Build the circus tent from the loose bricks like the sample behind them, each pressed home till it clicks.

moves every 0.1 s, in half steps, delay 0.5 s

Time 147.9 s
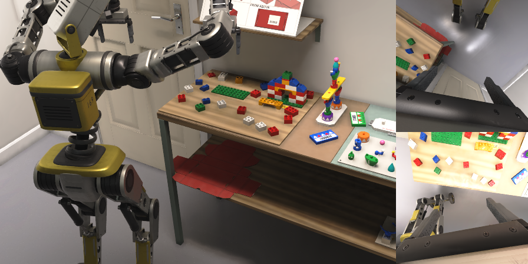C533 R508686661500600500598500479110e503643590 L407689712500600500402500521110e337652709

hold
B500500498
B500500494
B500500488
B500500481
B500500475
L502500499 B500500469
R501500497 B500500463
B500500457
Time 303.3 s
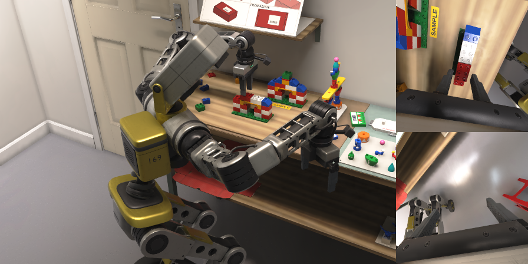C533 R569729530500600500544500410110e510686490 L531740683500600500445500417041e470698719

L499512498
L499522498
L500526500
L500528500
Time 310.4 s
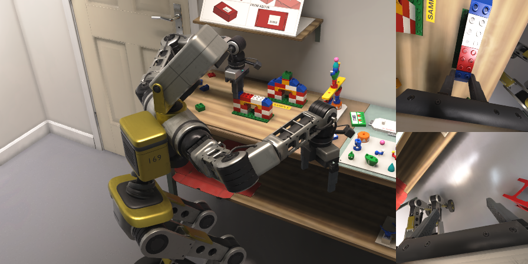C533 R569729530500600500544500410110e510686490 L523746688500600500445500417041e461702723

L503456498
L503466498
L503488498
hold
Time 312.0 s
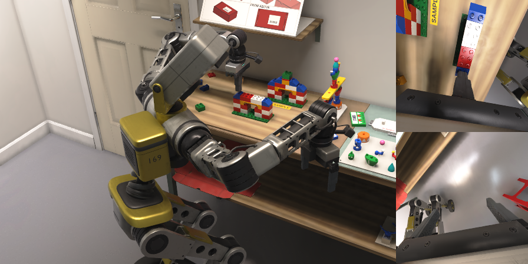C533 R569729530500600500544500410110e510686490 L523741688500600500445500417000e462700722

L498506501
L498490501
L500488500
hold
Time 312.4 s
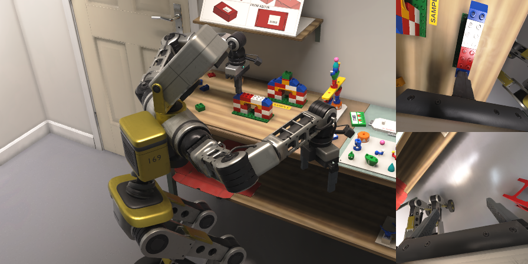C533 R569729530500600500545500410110e510686490 L524742688502600500445501417000e461701723

L500498500
hold
L497498502500500500540
L482498513500502500540
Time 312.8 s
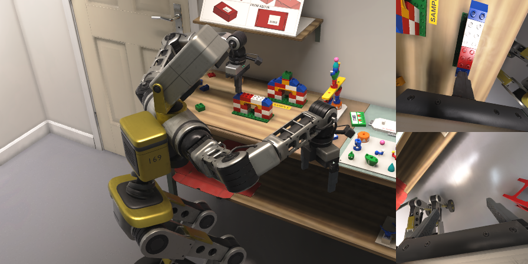C533 R569729530500600500545500410110e510686490 L523741688500600500445500417000e462701722

L465498527500502500540
L447510544500506500516
L436526561500510500500
L435540570500514500500
L440544575500518500500
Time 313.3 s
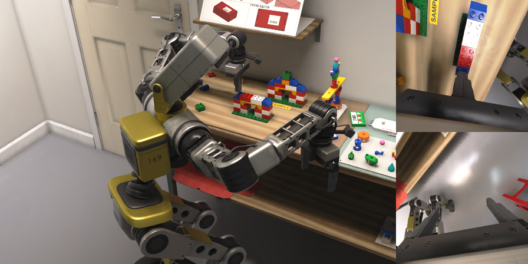C533 R569729530500600500544500410110e510686490 L522740689500600500444500417030e460701723

L448544579500522500500
L454540585501522502500
L458528587501518502500
L459516589500514500500
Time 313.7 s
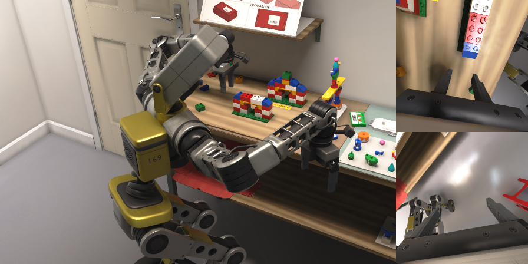C533 R569729530500600500545500410110e510686490 L509745701501600500439500421046e443707727

L458508587500512500500
L456506581500512500500
L466504563502510499500
L479504541503506501500
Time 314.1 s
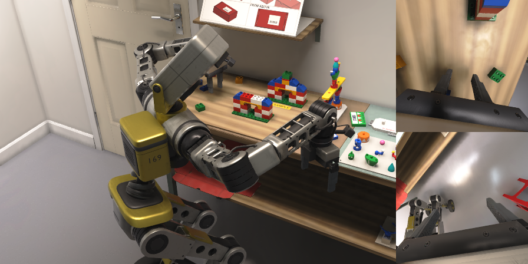C533 R569729530500600500544500410110e510686490 L498754720500600500427500431046e428714727

L491502520501504502500
hold
L500500500
hold
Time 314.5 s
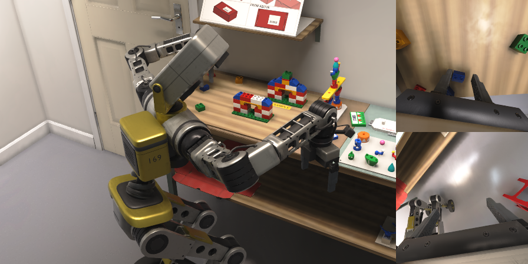C533 R569729530500600500545500410110e510686490 L489755738501600500421500438046e420716725

hold
L502516499
L502530499500498500500
L500534500
L500526500
L500516500
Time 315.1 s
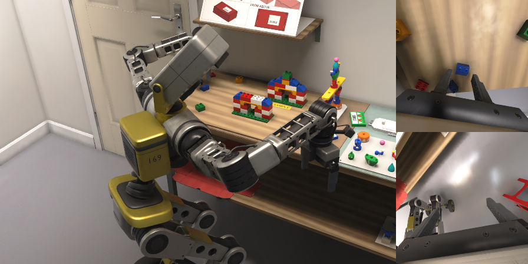C533 R569729530500600500545500410110e510686490 L488755740500600500421500439046e419716725

L500508500
hold
L500500500
L500500500500500500460
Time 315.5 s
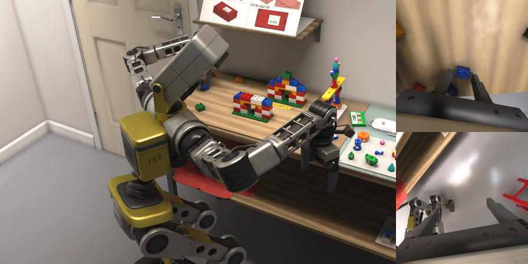C533 R569729530500600500544500410110e510686490 L488762740500600500421500438046e419717725

L500500500500500500460
L500500500500500500461
hold
L501496497
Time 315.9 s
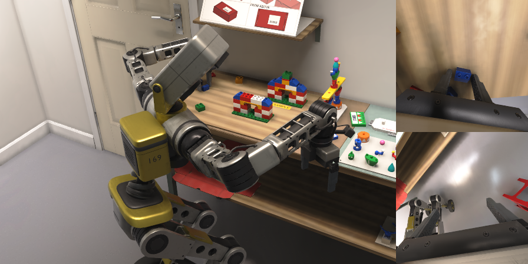C533 R569729530500600500544500410110e510686490 L488763740500600500421500438046e419717725

L504482488
L509468473
L517464445
Re501500502 L528466419e522484505
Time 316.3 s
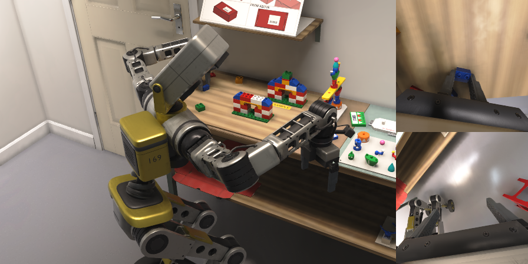C533 R569729530500600500544500410110e510686490 L488763740500600500421500438031e419717725

L533466409
L538466409500498500500
L547466412498492501500
L556462419498488501500
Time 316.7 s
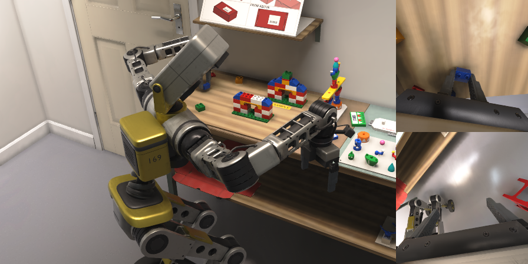C533 R569729530500600500545500410110e510686490 L491756730500600500421500438031e420716725

L561456424499484498500
L566454431499480498500e583458493
L569458434499480498500e588454486
L574466433500480500500
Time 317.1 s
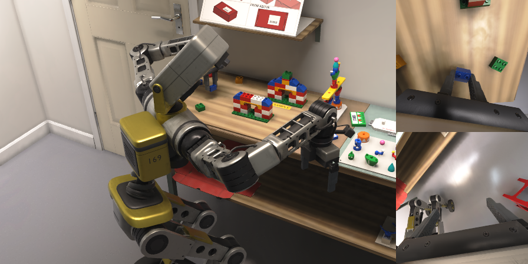C533 R569729530500600500544500410110e510686490 L499750713500600500423500436031e431712727

L574480438500478500500
L571494444499480498500
L552506458499486498500
L532514476500492500500
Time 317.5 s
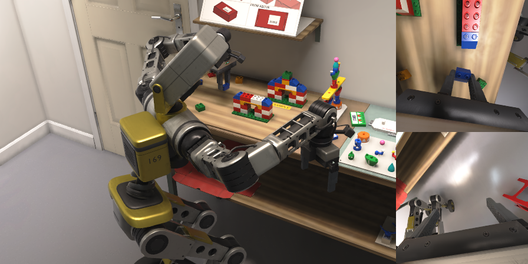C533 R569729530500600500544500410110e510686490 L513740697500600500432500426031e450703726

L514510489500496500500
L505504497
hold
hold
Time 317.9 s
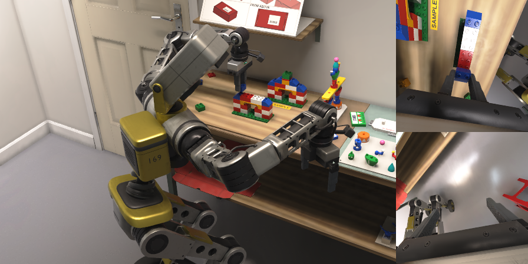C533 R569729530500600500545500410110e510686490 L529738684500600500444500417031e467698720

hold
hold
hold
L500508500
L500514500
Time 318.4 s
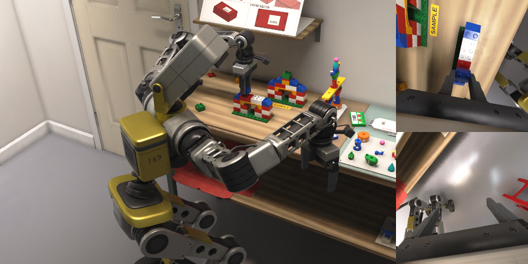C533 R569729530500600500544500410110e510686490 L530739684500600500445500417031e469698719

L498510501
L497504502
L498506501
L501508502
L503506501500500500500
L502502499500500500510
hold
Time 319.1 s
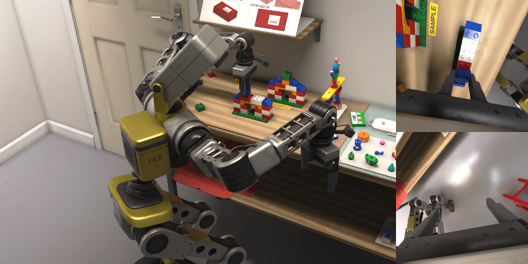C533 R569729530500600500544500410110e510686490 L530741684500600500445500417031e469699720

hold
hold
L500494500
L500474500
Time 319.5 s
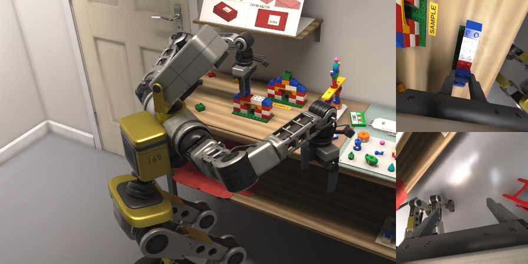C533 R569729530500600500545500410110e510686490 L530742684500600500445500417041e469700720

L502454499
L503466498
L503488498
hold
hold
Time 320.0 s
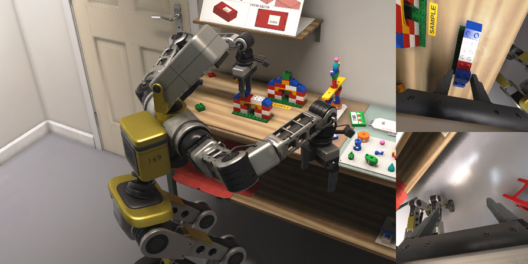C533 R569729530500600500545500410110e510686490 L530741684500600500445500417041e469699719

L500500500500500500460
hold
hold
hold
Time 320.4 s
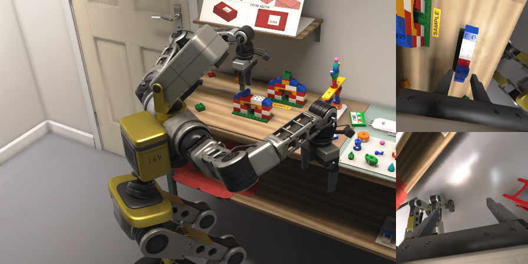C533 R569729530500600500544500410110e510686490 L530735683500600500445500417041e470697718

hold
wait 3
L500502500
L500512500e497498499
L500524500
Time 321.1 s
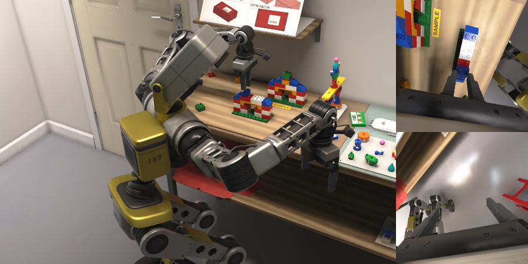C533 R569729530500600500544500410110e510686490 L530735683500600500445500417000e470697718

L500524500
L498526501
L498526501
L500522500
L500506500
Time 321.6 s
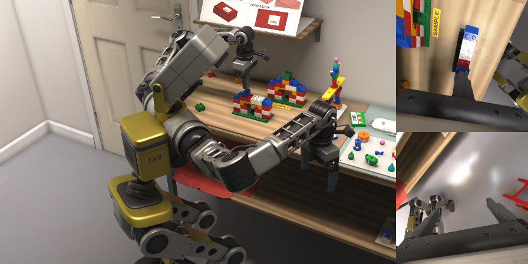C533 R569729530500600500545500410110e510686490 L530737683500600500445500417000e469697718

L500490500
L500488500
hold
L500498500
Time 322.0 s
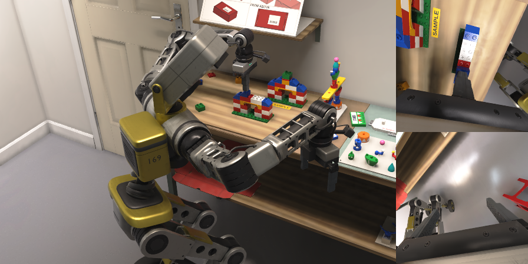C533 R569729530500600500544500410110e510686490 L530737683501600500445501417000e469697719

hold
L497498502500502500540
L484498512500508500540
L466500525501518502540
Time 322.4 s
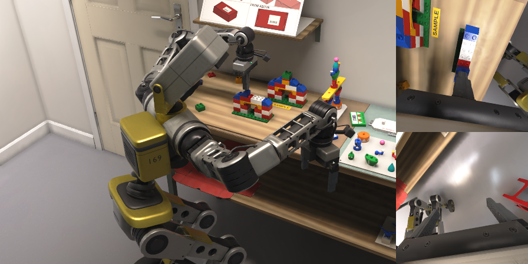C533 R569729530500600500545500410110e510686490 L530736683500600500445500417000e469697718

L454514540501532502510
L447530551501544502500
L447546559500550500500
L453554562500554500500
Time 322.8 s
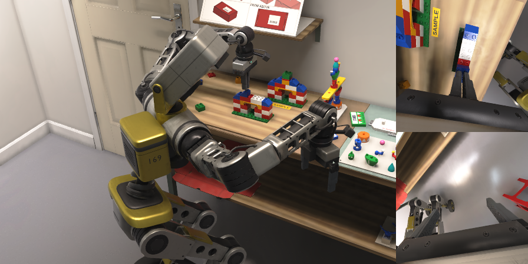C533 R569729530500600500544500410110e510686490 L528735685500600500441500419045e468697719

L473556563500554500500
L493552565500550500500e465522508
L510540574500546500500
L522528585500542500500
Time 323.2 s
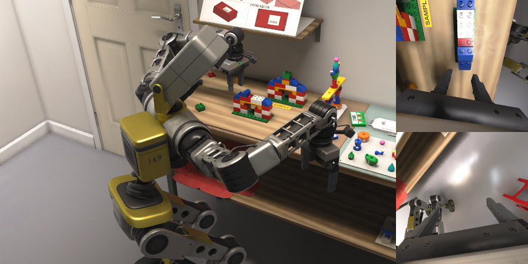C533 R569729530500600500545500410110e510686490 L517743697500600501417500444046e455703725

L525520593501536502500
L525512597503534501500
L526506599502532499500
L529504597500532500500
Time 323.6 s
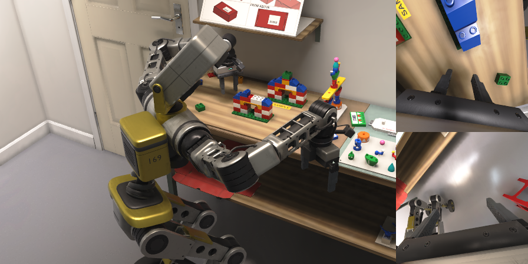C533 R569729530500600500544500410110e510686490 L516753712500600500403500477046e447709727

L531500592500530500500
L532498582500526500500
L523496561499518498500
L517496539501512497500
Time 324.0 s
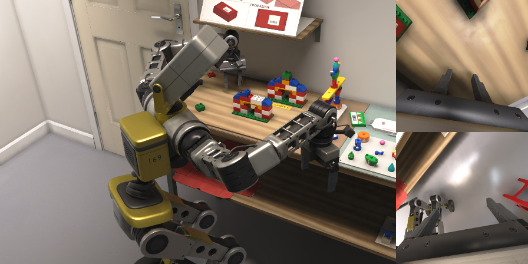C533 R569729530500600500545500410110e510686490 L522756734500600500400500502046e450711727

L510496520502506499500
hold
hold
hold
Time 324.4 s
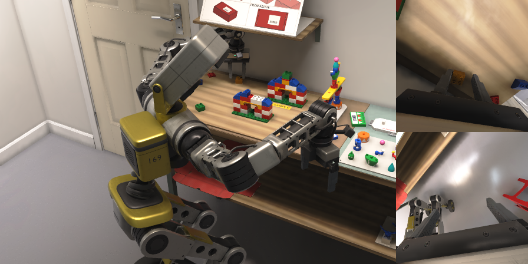C533 R569729530500600500545500410110e510686490 L527756749500600499402500518046e460711725

hold
L502516499500502500500
L503532498
L502536499
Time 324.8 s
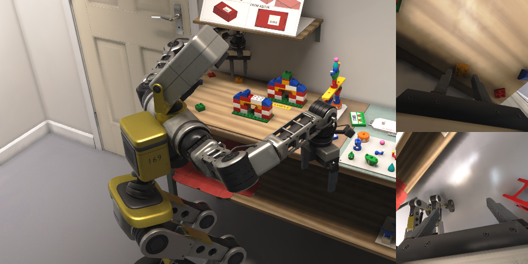C533 R569729530500600500545500410110e510686490 L528755751500600500402500521046e462711724

L500528500
L500516500
L500506500500500500460
L500502500500500500460
L500502500500500500461
